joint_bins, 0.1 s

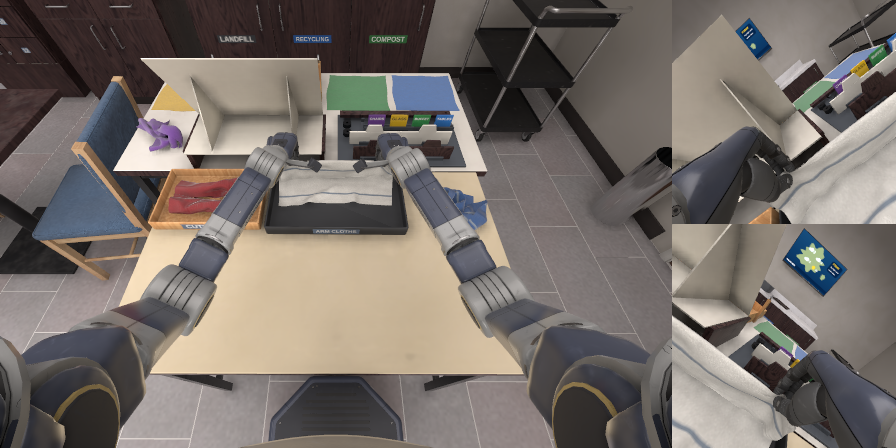R joints 12 42 -38 55 1 -33 27, 729 -130 109, 38 2 -93, 92 6 38, 0, tips 16 39 124, 21 52 126, 4 50 125, -13 47 122, -27 49 109. L joints 10 42 -37 54 1 -33 27, 730 122 110, 38 -3 -93, -92 7 -38, 0, tips 12 -39 124, 22 -52 126, 3 -54 125, -13 -47 122, -28 -49 109. Torso joints 707. Base. Head 0 56. Camera 106 0 706, 56 0 -83, 0 -100 0

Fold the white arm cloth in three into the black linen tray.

127 130 128 124 128 130 128 0 128 128 128 128 128 128 128 128 128 128 128 128 128 128 128 127 129 128 125 128 130 128 0 128 128 128 128 128 128 128 128 128 128 128 128 128 128 128 128 128 128 128 128 128
